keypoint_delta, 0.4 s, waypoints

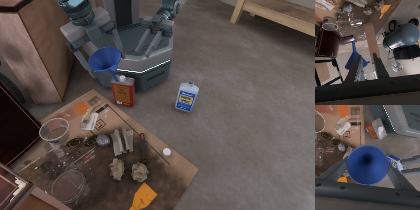R -148 353 497, 21 96 18, 74 -28 61, 112. L -29 348 583, -40 38 -83, 88 -7 -46, 34. Camera 748, 6 74 67, 100 -8 0

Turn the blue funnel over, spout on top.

R552461509518502513507489504 L494505499485483498489488503
